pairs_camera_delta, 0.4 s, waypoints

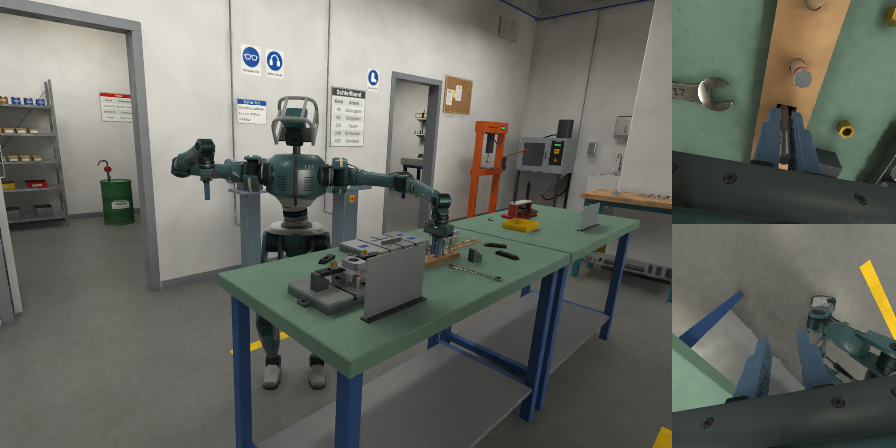R -544 -116 1637, -3 97 23, -30 -23 93, 26. L 407 113 1572, -4 97 23, -65 -19 73, 9. Base. Camera 502, 3 -97 -23

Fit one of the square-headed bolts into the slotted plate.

L: position x=-1 y=-23 z=-5 grip=-9 | base forward=+0 left=+0 turn_left=+0.0
